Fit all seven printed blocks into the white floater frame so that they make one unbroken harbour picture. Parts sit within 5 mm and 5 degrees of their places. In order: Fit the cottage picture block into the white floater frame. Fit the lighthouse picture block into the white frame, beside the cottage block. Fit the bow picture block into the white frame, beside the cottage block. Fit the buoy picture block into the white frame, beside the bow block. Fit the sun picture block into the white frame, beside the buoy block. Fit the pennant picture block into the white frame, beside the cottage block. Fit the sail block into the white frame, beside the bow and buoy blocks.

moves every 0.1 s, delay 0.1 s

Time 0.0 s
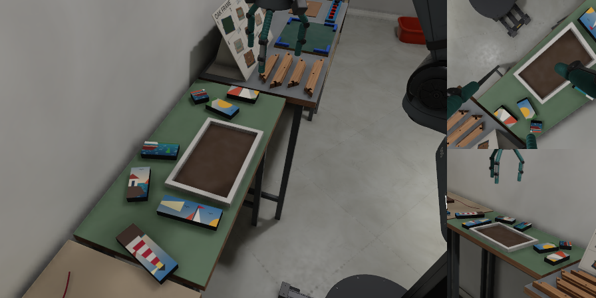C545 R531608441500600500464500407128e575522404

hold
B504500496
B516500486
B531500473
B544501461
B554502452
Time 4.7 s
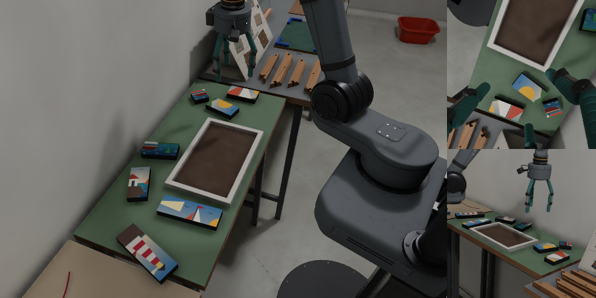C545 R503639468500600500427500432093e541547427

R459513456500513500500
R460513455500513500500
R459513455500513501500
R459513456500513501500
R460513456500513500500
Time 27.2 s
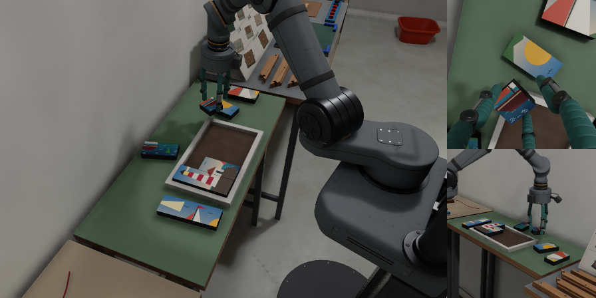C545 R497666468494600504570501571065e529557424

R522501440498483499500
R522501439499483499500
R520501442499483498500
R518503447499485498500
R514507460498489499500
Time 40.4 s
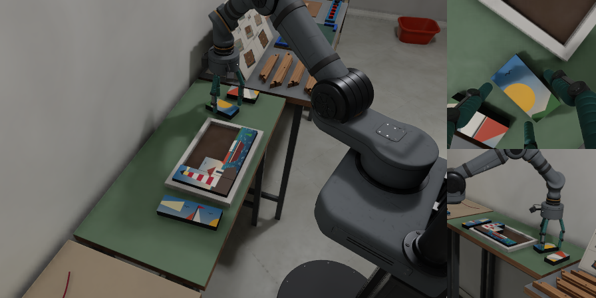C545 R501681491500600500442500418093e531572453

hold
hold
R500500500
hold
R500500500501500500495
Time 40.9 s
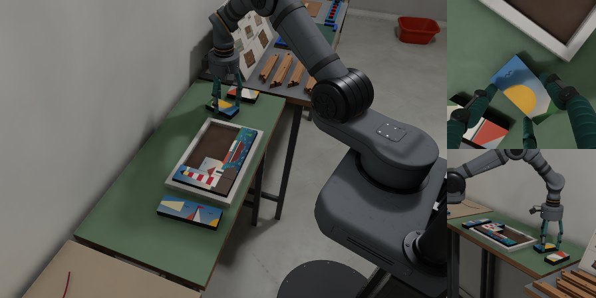C545 R501681491500600500442500418078e531573453

R500500500501500500495
hold
hold
R500492501
R499481499500502501500
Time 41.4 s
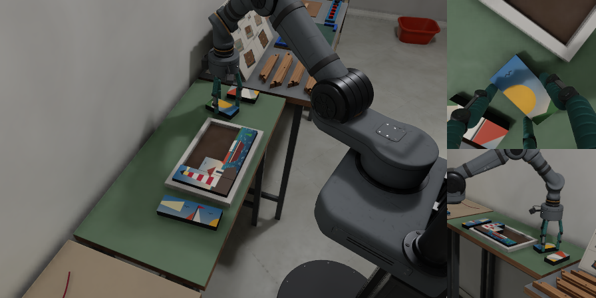C545 R501680491500600501442501418077e531572453

R499471494500514501500
R500468487500528500500
R499477482499539499500
R498488479499545499500
R498496479500548500500
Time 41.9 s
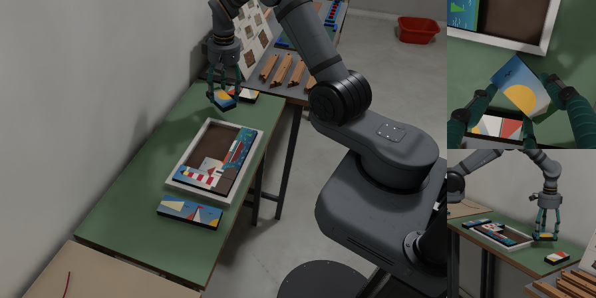C545 R501668484500600500408500460077e532563444

R499499478500549500500e493493479
R499500478500550500500
R498500477500550500500
R498500479500549500500
R499500479499550500500
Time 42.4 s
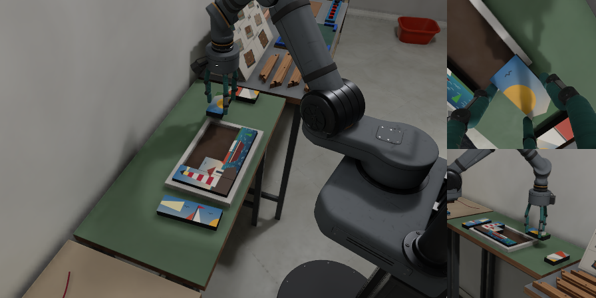C545 R500668472499600501413499549077e529559434

R499499478499550499500
R499499478500549499500
R499500478500549499500
R498501478500550500500
R498503479500548500500
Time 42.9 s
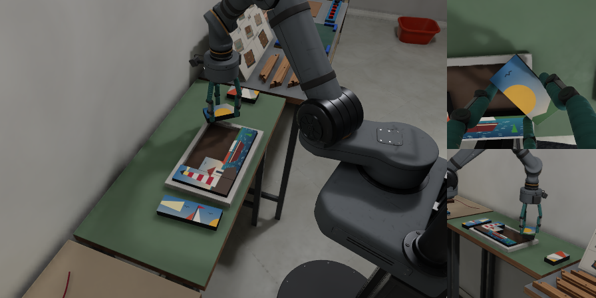C545 R500668460500600500487500599077e528557424

R499505481500545500500
R500509486500531499500
R500512492500517500500
R500509497500507500500
hold
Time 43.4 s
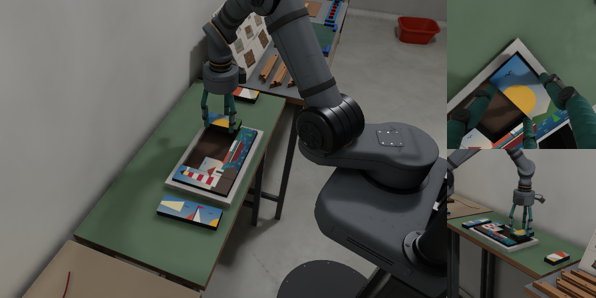C545 R499672454500600500536500593077e526558420

hold
hold
R499501501500500500500
R499503501
R499507501500501501500
R500510500
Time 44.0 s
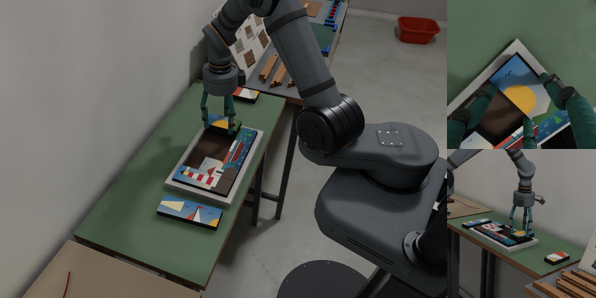C545 R499674454500600500537500593077e525559421

R500511500
R500510500
R500508500
R500506500
hold
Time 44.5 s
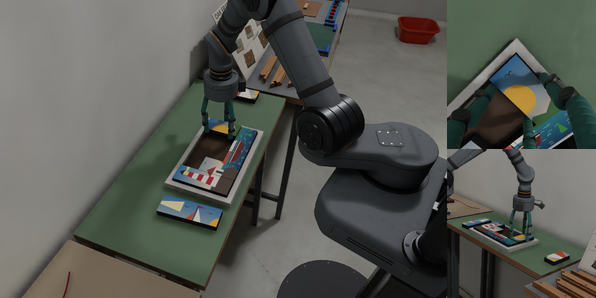C545 R499679454499600500537500593077e524562423

R500502500500500500510
R500501500500500500508
R500500500
hold
hold
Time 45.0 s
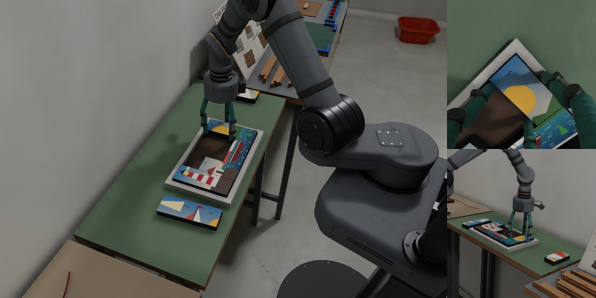C545 R499679454499600500537500593085e524562423

hold
R500491500
R499482498500498500508
R497475489500486500500
R494475478500472499500
R491484468500461499500
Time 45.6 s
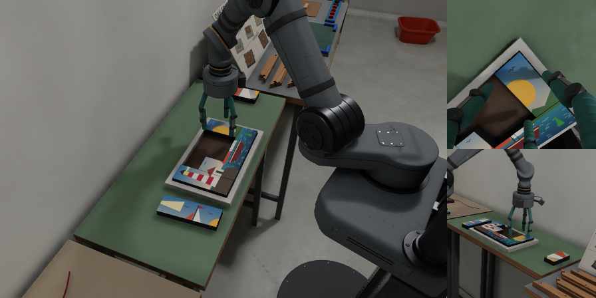C545 R498671451499600501523500597093e526556417

R489495463500454500500
R489500461500451500500
R490501461500451499500
R489500461500451499500
R489500461499451500500
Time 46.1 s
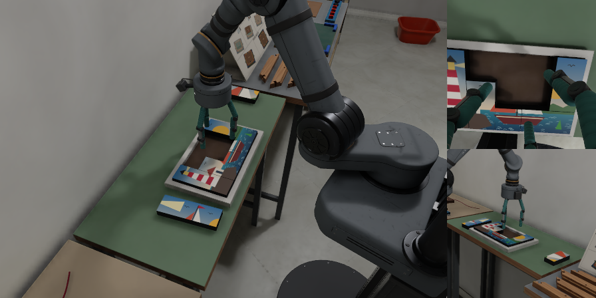C545 R493669431500600501441499581093e524551404

R489500461499451500500
R489500461499451500500
R489500461500451500500
R490500462500451500500
R489500462500451500500
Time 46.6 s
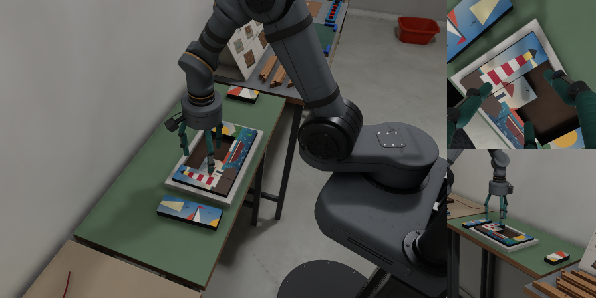C545 R487669410499600501400499502093e521549392

R489500462499451499500
R489500461499451499500
R489500461499451500500
R490502463499454500500
R491505467500459500500
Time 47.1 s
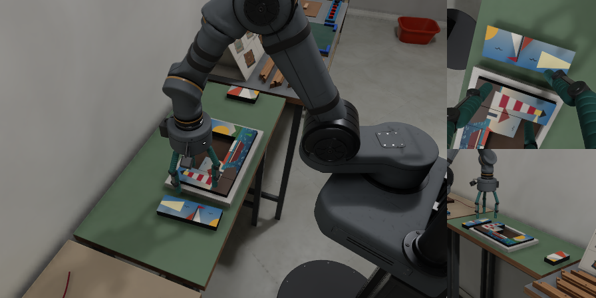C545 R482669389500600501438500422093e518549382

R493510477500471500500
R496513488499485500500
R499509497499495500500
hold
hold
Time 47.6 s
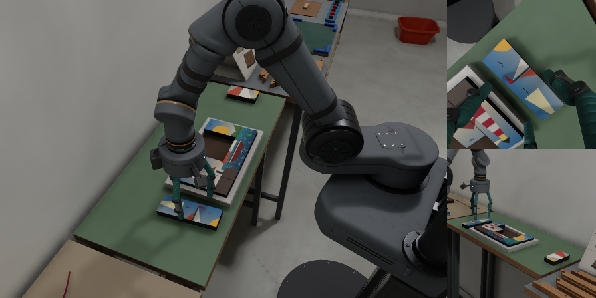C545 R480673381500600501471501404093e514552378

hold
R501506499
R502511499
R502513499499500500500
R501513499
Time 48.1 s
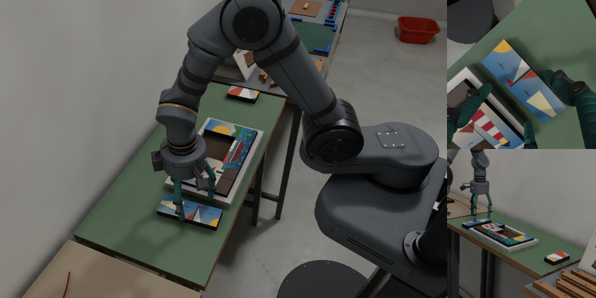C545 R480676381500600500470500404093e512553379

R500512500
R500510500500500500481
R500506500
hold
hold
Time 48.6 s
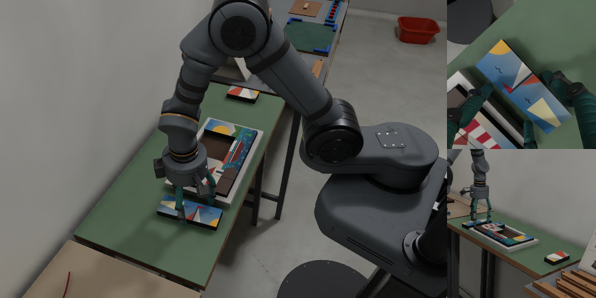C545 R480681381500600500470500404083e509556379

R500500500
hold
R500500500500500501494
hold
hold
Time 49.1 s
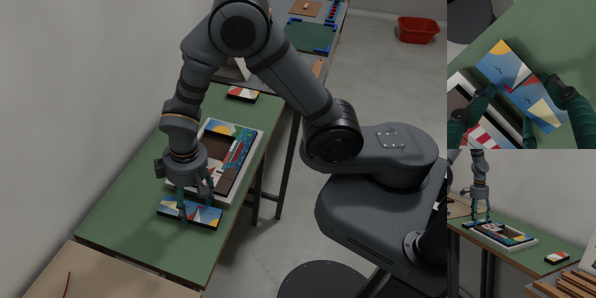C545 R480681381499600500470500405078e509556379

R500492500
R500482501500499500500
R501471508500493500500
R501466519500485500500
R501475538500471500500
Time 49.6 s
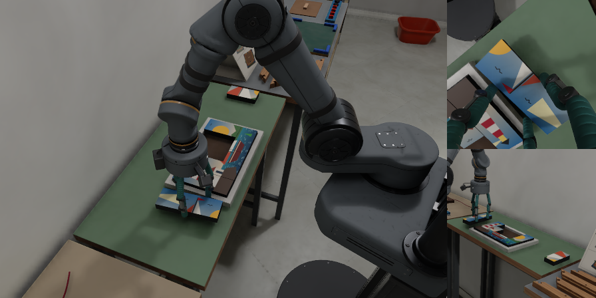C545 R481670384499600500481500402077e517550381

R501490553500459499500
R501498561500453499500
R502500561500452500500
R502500560500452501500
R502500559501453501500
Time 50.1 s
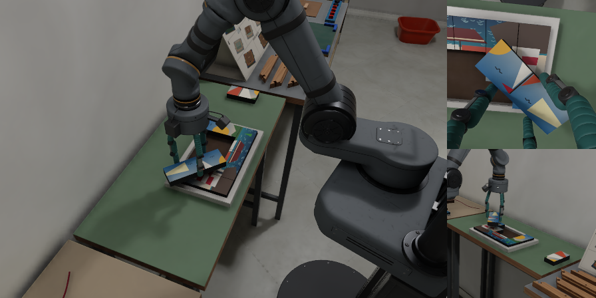C545 R481668415500600499560500420077e520551403

R502502554501458501500
R502505545501465500500
R501509528501477500500
R500512513501488500500
R499508503
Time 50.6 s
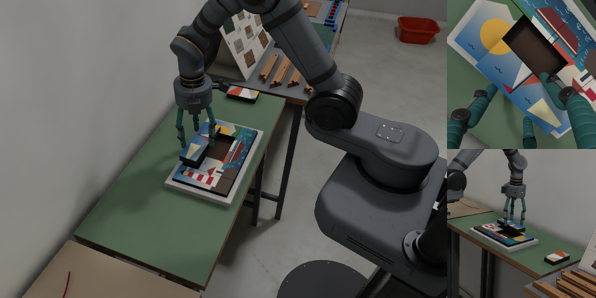C545 R482671434499600500593500462077e520556418

hold
hold
hold
R500502500499499500500
R500504500
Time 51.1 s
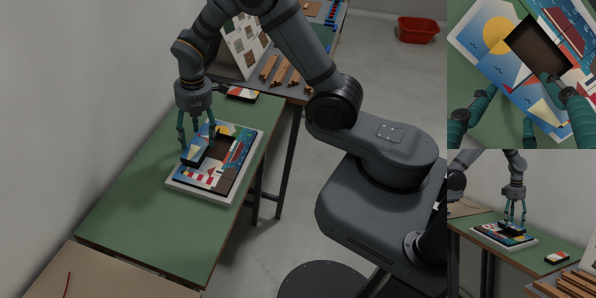C545 R481672434499600500593500463077e519556418

R500507500
R500510500
R500511500
R500510500
R500508500
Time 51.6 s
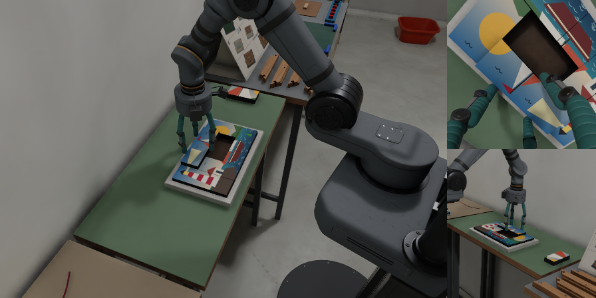C545 R481677435499600499593500463077e517559419

R500506500
R500503500
R500502500500500500510
R500501500500500500508
hold
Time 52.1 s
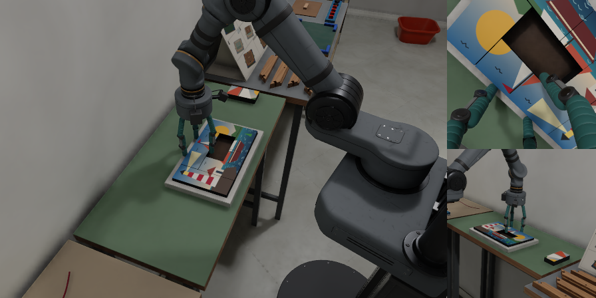C545 R481679435500600500593500463082e516560420

hold
hold
hold
R500491500
R502482502500501500508
R508475513500508500500
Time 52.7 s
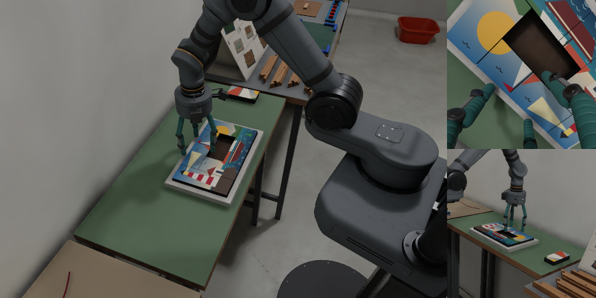C545 R482676435499600500593500463086e518558419

R515475527500516500500
R522485542500524500500
R527496551500529499500
R529500554499532499500
R530501554500532500500
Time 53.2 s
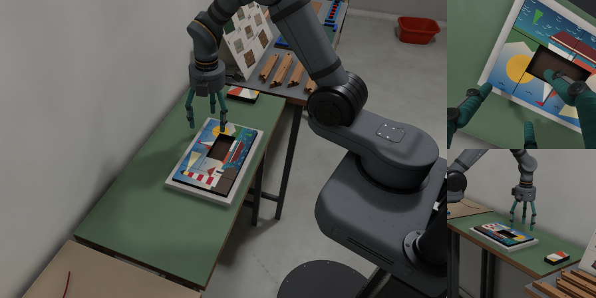C545 R493669457500600499568500426094e528556431

R531500555500533500500
R530500555501532500500
R530500555501532500500
R530501555500532500500
R530500554500532500500
